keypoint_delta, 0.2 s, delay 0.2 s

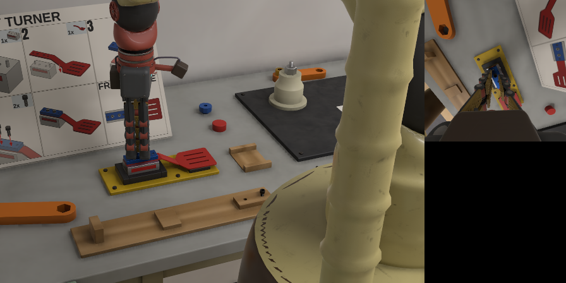R -121 701 1171, 0 100 -1, -1 1 100, 16. Camera 1594, 2 51 86, 100 -3 0

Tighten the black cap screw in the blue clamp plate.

R496500506531500515472500483
